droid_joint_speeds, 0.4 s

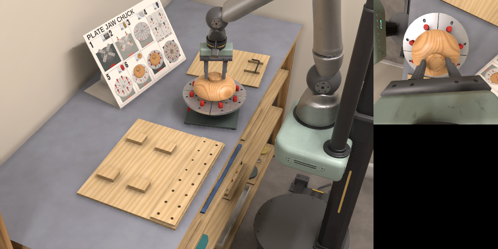R joints -10 3 7 122 0 55 83, 397 107 166, 0 0 -100, 91 41 0, 50. Torso joints 479. Base. Camera -141 1509 1205, 32 -69 -65, -91 -42 0

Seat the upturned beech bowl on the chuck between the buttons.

[0.00, 0.05, 0.00, 0.07, -0.01, -0.12, 0.00, 0.63, 0.000, 0.000, 0.000, 0.000]
